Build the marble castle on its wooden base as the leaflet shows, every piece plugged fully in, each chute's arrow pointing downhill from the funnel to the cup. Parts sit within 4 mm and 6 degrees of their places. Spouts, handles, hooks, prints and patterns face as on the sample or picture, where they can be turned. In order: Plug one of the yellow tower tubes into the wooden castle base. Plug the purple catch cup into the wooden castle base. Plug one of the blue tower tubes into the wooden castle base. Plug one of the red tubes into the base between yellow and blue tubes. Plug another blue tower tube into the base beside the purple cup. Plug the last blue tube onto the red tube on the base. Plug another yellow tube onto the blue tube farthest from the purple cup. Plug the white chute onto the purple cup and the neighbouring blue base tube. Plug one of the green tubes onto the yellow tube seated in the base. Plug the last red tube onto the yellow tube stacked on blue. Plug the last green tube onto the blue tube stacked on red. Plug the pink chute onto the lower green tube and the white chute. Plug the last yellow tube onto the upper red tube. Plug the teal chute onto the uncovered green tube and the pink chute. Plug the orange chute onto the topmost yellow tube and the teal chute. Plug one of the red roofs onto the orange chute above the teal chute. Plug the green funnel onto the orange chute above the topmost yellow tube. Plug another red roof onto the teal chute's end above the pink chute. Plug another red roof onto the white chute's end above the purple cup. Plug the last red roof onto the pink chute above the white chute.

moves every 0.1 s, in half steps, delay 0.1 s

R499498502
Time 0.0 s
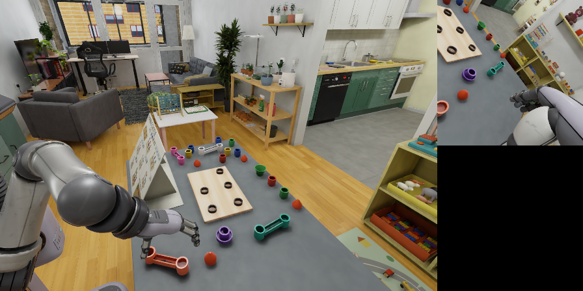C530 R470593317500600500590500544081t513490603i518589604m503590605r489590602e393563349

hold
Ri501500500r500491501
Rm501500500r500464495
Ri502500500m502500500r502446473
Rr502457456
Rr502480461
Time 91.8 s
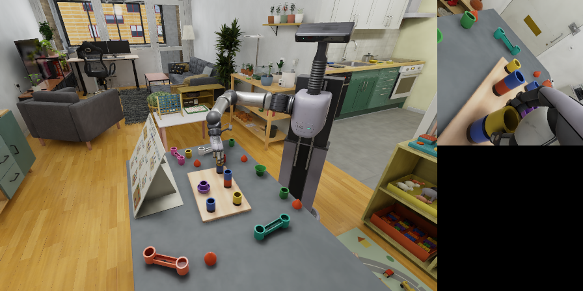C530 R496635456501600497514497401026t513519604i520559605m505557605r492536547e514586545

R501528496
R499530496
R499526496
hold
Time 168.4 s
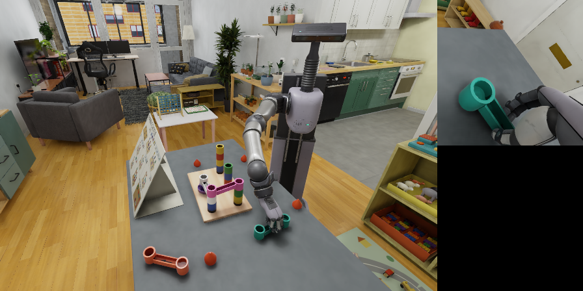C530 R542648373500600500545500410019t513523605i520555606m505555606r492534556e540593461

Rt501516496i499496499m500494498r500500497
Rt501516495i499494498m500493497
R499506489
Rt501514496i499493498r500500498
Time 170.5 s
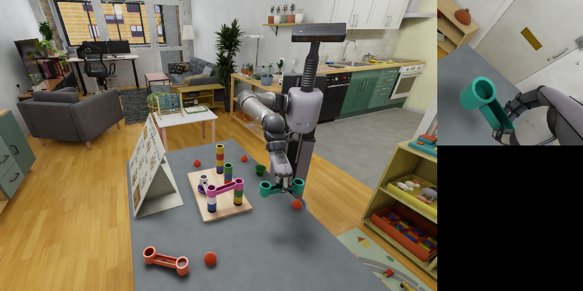C530 R546606380500600500511500401017t513525604i520555605m505555605r491536547e531568470

R520366522500548500500e499422546
R520368522500546500500
R520370522500546500500
R517384518502540501500
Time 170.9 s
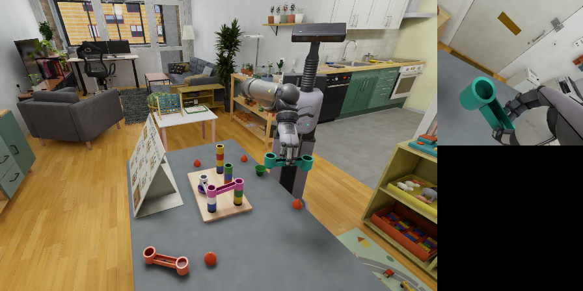C530 R549584384500600500484500401017t513525604i520555605m505555605r491536547e534556474

R515404513502534501500
R509440505
R504470499500510500500
hold
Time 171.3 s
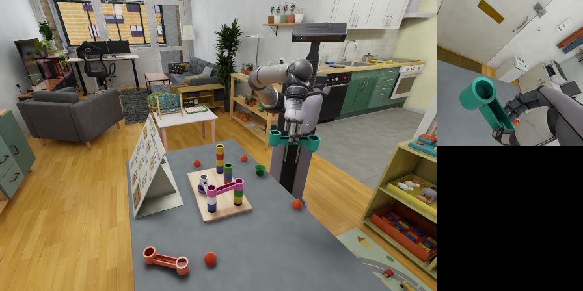C530 R552569388500600500467500406017t513525604i520555605m505555605r491536547e542547475

hold
hold
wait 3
R499500489
hold
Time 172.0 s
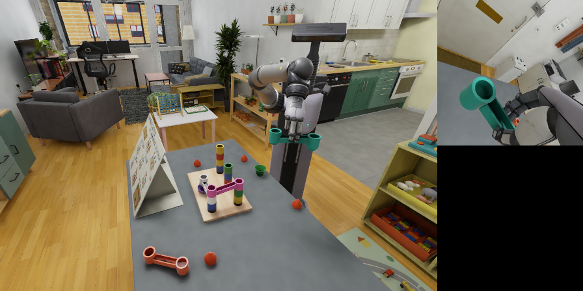C530 R552569388500600500466500406017t513525604i520555605m505555605r491536547e542547475

hold
hold
hold
R500500494
B497498503
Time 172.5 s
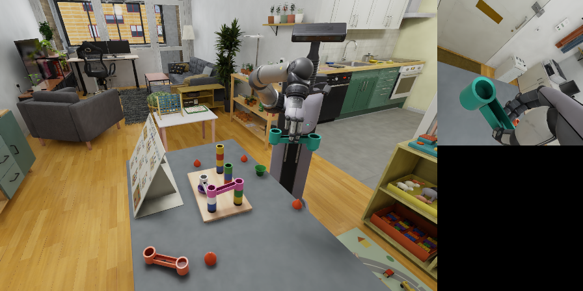C530 R552569387500600500466500406017t513525604i520555605m505555605r491536547e542547475

B491495509
B483491517
B475486524
B468483530
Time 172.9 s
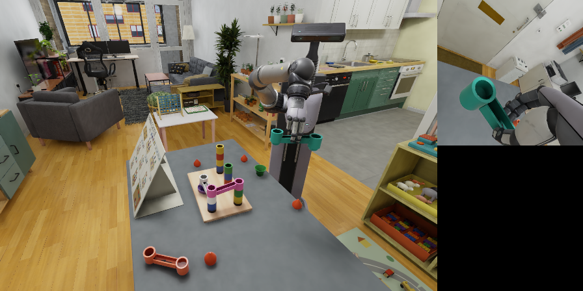C530 R554569389500600500468500405017t513525604i520555605m505555605r491536547e542547477

B464480535
B458476541
R487492521 B452472546
B447469551
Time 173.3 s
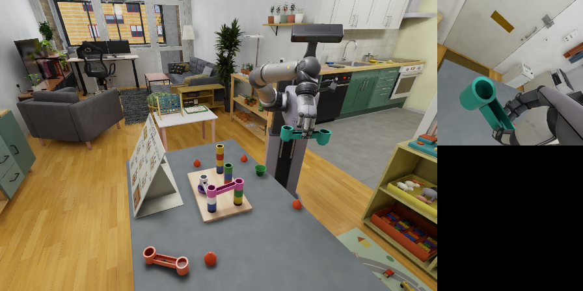C530 R564569398500600500478500402017t513525604i520555605m505555605r491536547e539546489

B443467556
R506498500 B440465559
B438463561
B436461562
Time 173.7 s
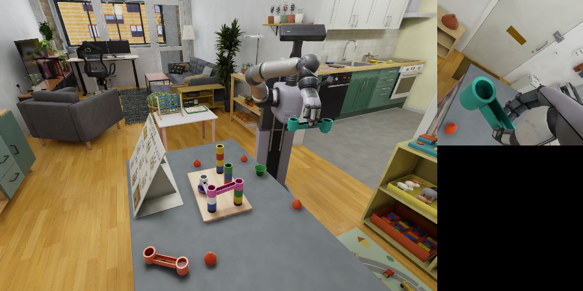C530 R576569418500600500493500400017t513525604i520555605m505555605r491536547e537546503

B436461564
B436461564
B436462563
B437463561
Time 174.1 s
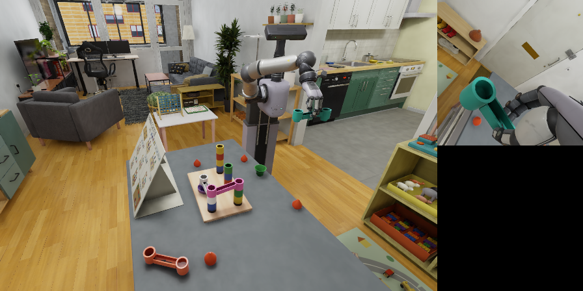C530 R586569441500600500512500401017t513525604i520555605m505555605r491536547e533546517

B440464559
B443466556
B446468553
B450471549
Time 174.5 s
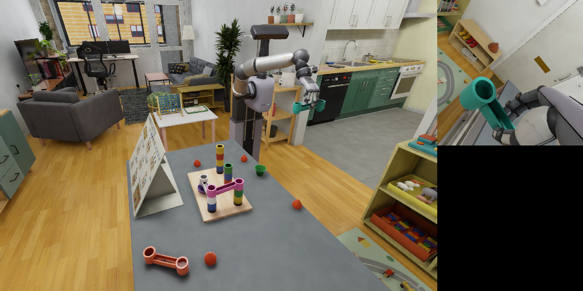C530 R592569465500600500528500404017t513525604i520555605m505555605r491536547e527546531

B456475544
B462478538
B467482531
B473485525
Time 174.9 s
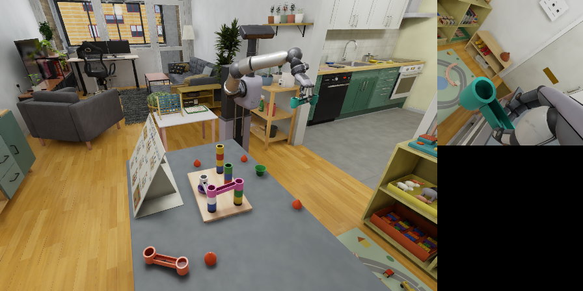C530 R593569483500600500541500409017t513525604i520555605m505555605r491536547e521546540

B481490519
Rt500513496i499493498 B488493512
hold
B498498502
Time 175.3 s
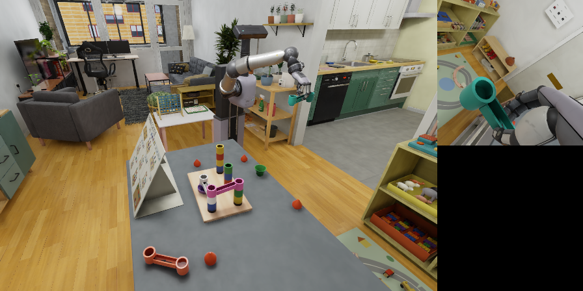C530 R593569491500600500546500411017t513525604i519555605m505555605r491536547e518546544

B497495502
B494490504
B491485506
B489481508
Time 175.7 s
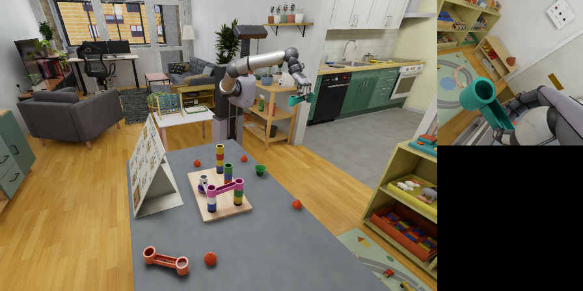C530 R593569491500600500546500411017t512525604i519555605m505555605r491536547e516546544

B486477510
B484474511
B482470513
B480466514
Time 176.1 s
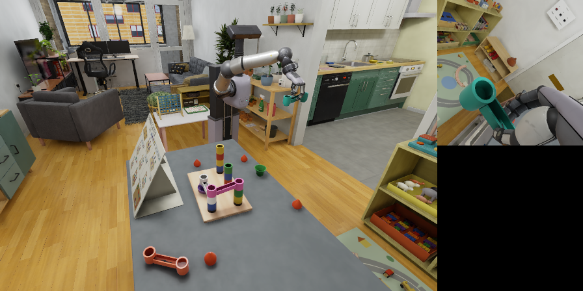C530 R586569492500600500549500413017t512525604i519555605m505555605r491536547e508546543

B477462516
B475459517
B474455519
B472452520
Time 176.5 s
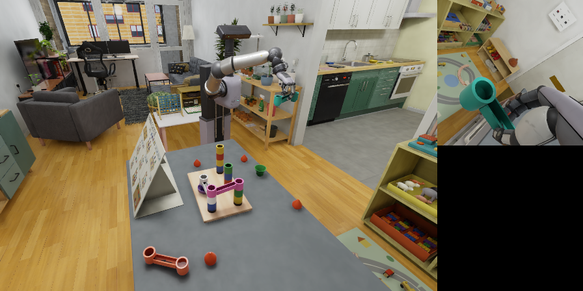C530 R573569494500600500553500415017t512525604i519555605m505555605r491536547e490546540

B470449521
B468446522
B467444524
B466441525
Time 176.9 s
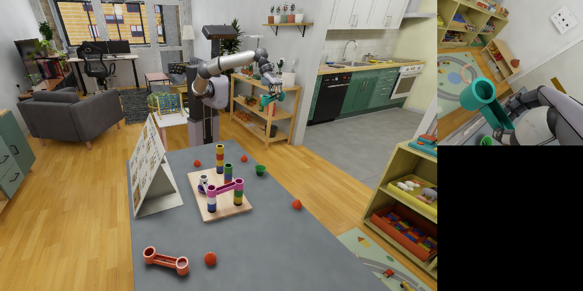C530 R557569495500600500558500419017t512525604i519555605m505555605r491536547e471546535

B465439525
B464437526
B463436527
B462434528
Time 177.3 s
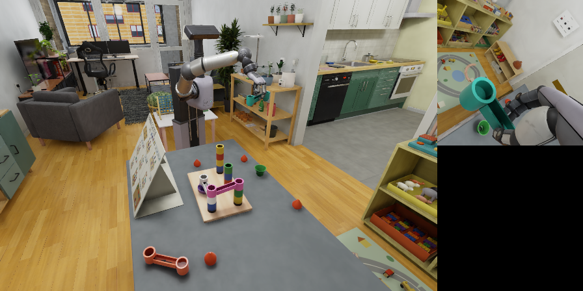C530 R541569494500600500563500423017t512525604i519555605m505555605r491536547e455546530

B461433528
B461432528
B460432528
B460431529
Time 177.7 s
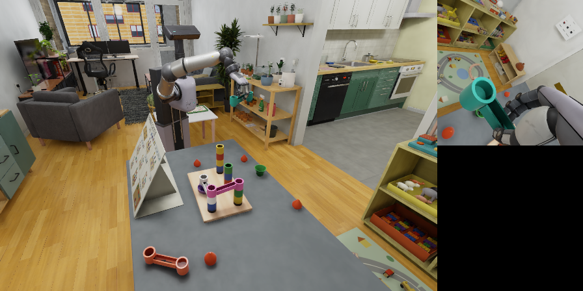C530 R520569493500600500569500428017t512525604i519555605m505555605r491536547e432546522

B460431529
B461431529
B461432528
B461433528
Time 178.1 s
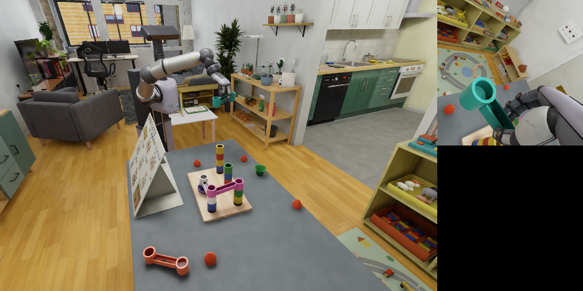C530 R499569489500600500575500434017t512525604i519555605m505555605r491536547e409546511

B462434527
B463435527
B463436527
B464438526
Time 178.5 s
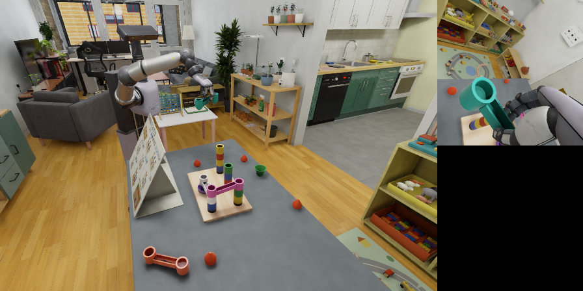C530 R480569484500600500580500440017t512525604i519555605m505555605r491536547e388546498

B465440525
B467443524
B468445523
Rt502513497i500492498m500492497 B469448522
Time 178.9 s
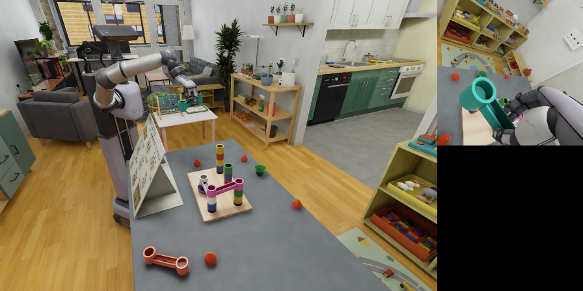C530 R462569478500600500584500446017t512525604i519555605m505555605r491536547e370546486

B471451520
B473454519
B475457518
B477461517
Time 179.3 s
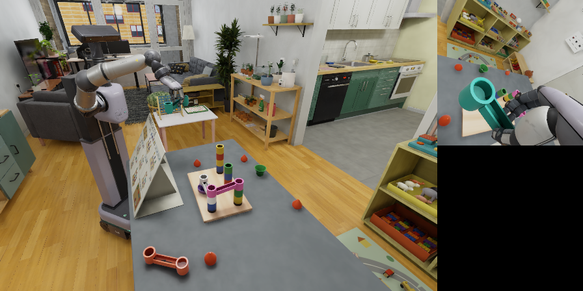C530 R446569472500600500588500452017t513524605i520554605m505554605r491536547e352546472

B479464515
B481468513
B483472512
B485476510
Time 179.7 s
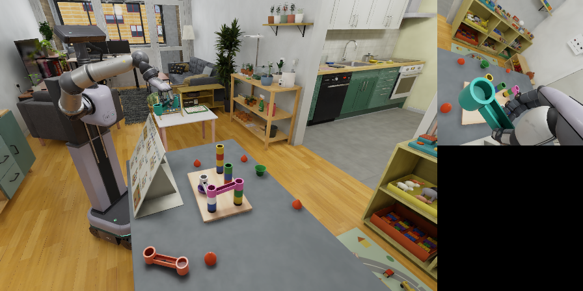C530 R438569468500600500589500455017t513524605i520554605m505554605r491536547e345546465

B488480509
B491484507
B493488505
B495492503
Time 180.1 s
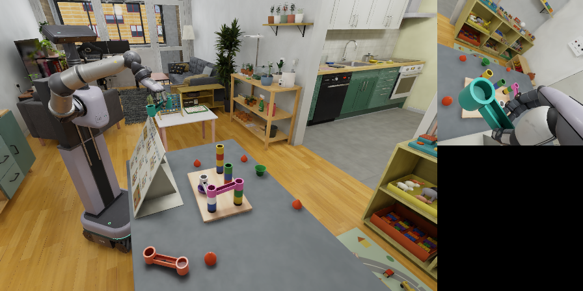C530 R432569465500600501591500458017t513524605i520554605m505554605r491536547e340546460

hold
B500497502
B502493505
B503485509
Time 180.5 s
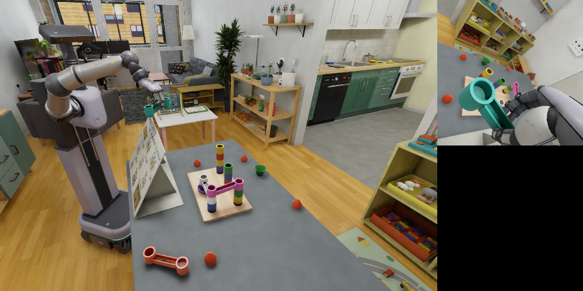C530 R431569464500600500591500458017t513524605i520554605m505554605r491536547e338546459

B505478513
B506472518
B507466522
B508460525
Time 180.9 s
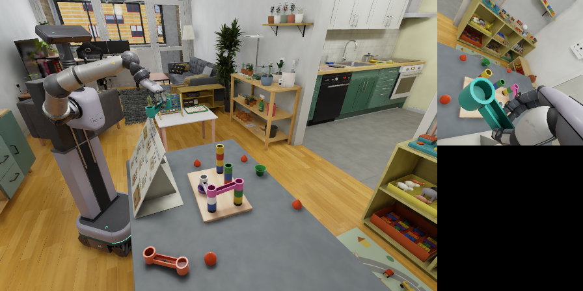C530 R433569461500600500592500462017t513524605i520554605m505554605r491536547e340546452

B510455529
B512450532
B513445535
B514441538
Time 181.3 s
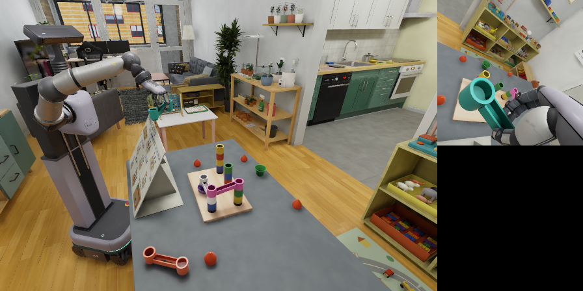C530 R437569454500600500595500469017t513524605i520554605m505554605r491536547e346546438

B515437541
B516434543
B517431544
B517429546
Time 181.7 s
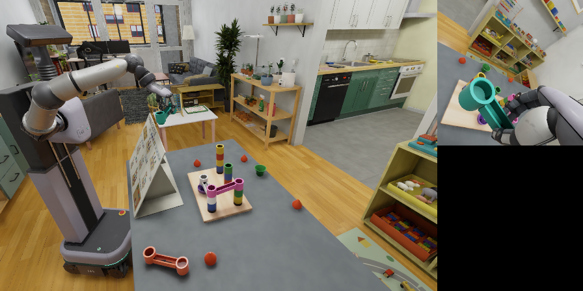C530 R445569445500600500598500480017t513524605i520554605m505554605r491536547e356546418

B518427547
B518426548
B518425548
B518425548
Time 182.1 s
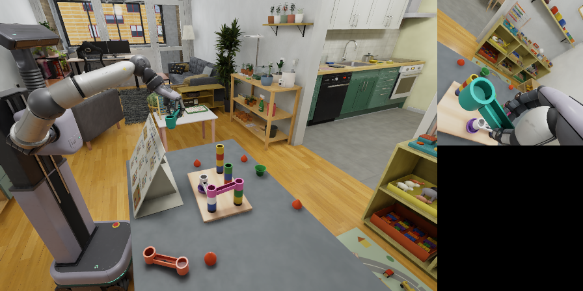C530 R455569435500600500600500494017t513524605i520554605m505554605r491536547e370546397

B518425548
B518426547
B517428546
B517431545
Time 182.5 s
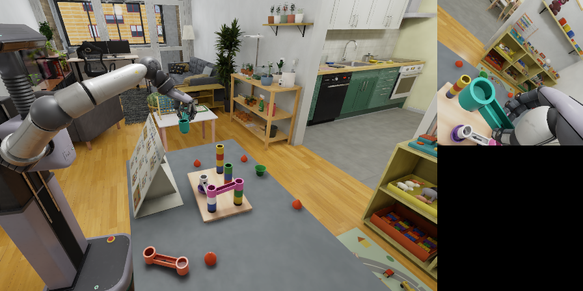C530 R468569425500600500600500509017t513524605i520554605m505554605r491536547e393546373

B516434543
B515437541
B514440538
B513445536
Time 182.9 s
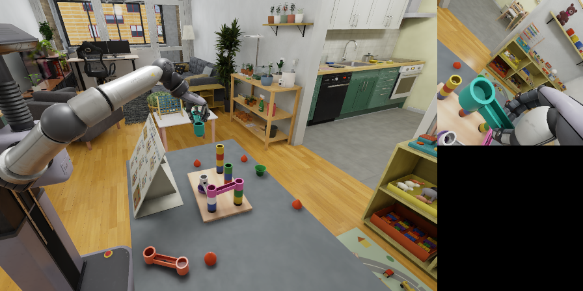C530 R478569421500600500598500520017t513524605i520554605m505554605r491536547e406546362

B512449533
B510455529
B509460525
B507466522
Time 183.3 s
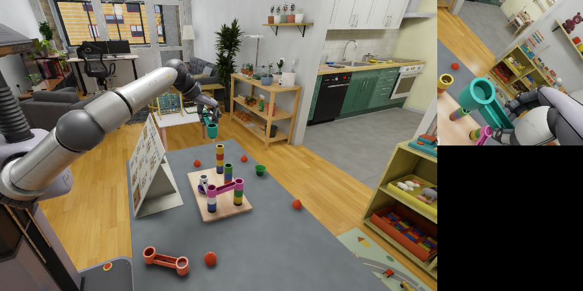C530 R488569416500600500595500530017t513524605i520554605m505554605r491536547e424546350

B506471519
B505478514
Rt502515496i498493498m500494498 B504484510
B502491506
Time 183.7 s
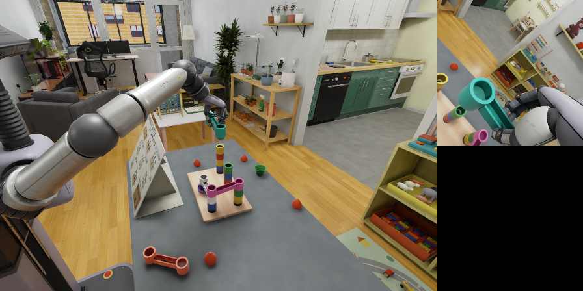C530 R493569415500600500594500534017t513524605i520554605m505554605r491536547e431546346

hold
hold
hold
hold
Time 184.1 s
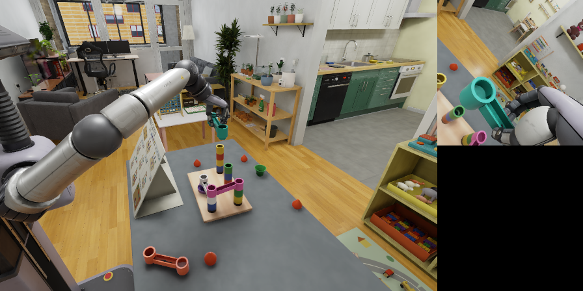C530 R494569415500600500594500535017t514524605i519554605m506554605r491536547e432546345

hold
R518516502
R540534505500502500500
R565562507500504500500
